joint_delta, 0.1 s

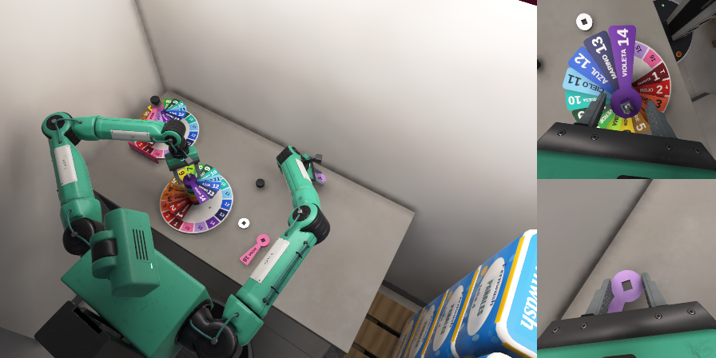R joints 97 5 -125 58 -106 75 110, 813 -132 63, 43 -49 -76, -76 -65 -1, 48. L joints 108 61 -103 120 -68 81 -65, 463 240 175, -14 -22 -96, -85 53 0, 64. Torso joints 617. Base. Camera 14 -452 1371, 43 31 -84, 58 -82 -1

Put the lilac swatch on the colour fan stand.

R558520493638484477504494 L509501496455511519457500 B500500500
